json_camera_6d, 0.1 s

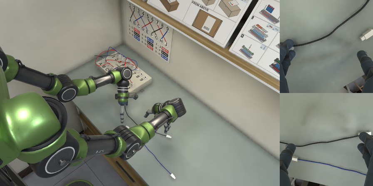R 90 163 1380, -11 58 80, 81 52 -27, 122, tips 0 -70 146, 12 69 147, -12 69 146. L -95 108 1470, -1 74 67, -6 67 -74, 122, tips 0 70 145, 12 -69 147, -12 -69 147. Base. Camera 1218, 0 -65 -76
{"right": {"position": [0.090, 0.163, 1.380], "rotation": [0.580, -0.619, 0.529, 0.807, 0.524, -0.272], "gripper": 0.122, "thumb": [0.000, -0.070, 0.146], "index": [0.012, 0.069, 0.147], "middle": [-0.012, 0.069, 0.146]}, "left": {"position": [-0.095, 0.108, 1.470], "rotation": [0.998, 0.048, -0.039, -0.061, 0.669, -0.741], "gripper": 0.122, "thumb": [0.000, 0.070, 0.145], "index": [0.012, -0.069, 0.147], "middle": [-0.012, -0.069, 0.147]}, "base": [0.000, 0.000, 0.000]}

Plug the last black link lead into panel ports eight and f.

{"right": {"position": [0.091, 0.162, 1.381], "rotation": [0.580, -0.619, 0.529, 0.807, 0.524, -0.272], "gripper": 0.123, "thumb": [0.000, -0.070, 0.146], "index": [0.012, 0.069, 0.147], "middle": [-0.012, 0.069, 0.146]}, "left": {"position": [-0.094, 0.092, 1.461], "rotation": [0.998, 0.047, -0.041, -0.062, 0.656, -0.752], "gripper": 0.122, "thumb": [0.000, 0.070, 0.146], "index": [0.012, -0.068, 0.147], "middle": [-0.012, -0.069, 0.146]}, "base": [0.000, 0.000, 0.000]}
